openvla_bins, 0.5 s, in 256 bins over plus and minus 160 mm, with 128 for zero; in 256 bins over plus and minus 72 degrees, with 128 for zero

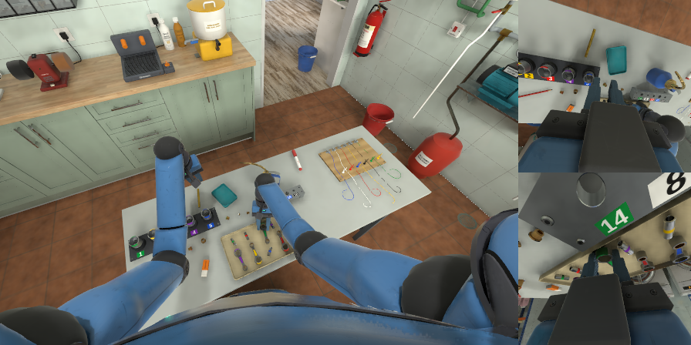R 18 234 914, -2 87 49, 100 4 -3, 29. L -239 24 800, 7 40 91, 89 -44 13, 18. Base. Camera 1725, 0 -57 -82

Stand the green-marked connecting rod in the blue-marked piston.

130 113 110 129 127 129 0 162 141 137 125 134 136 50 128 128 128
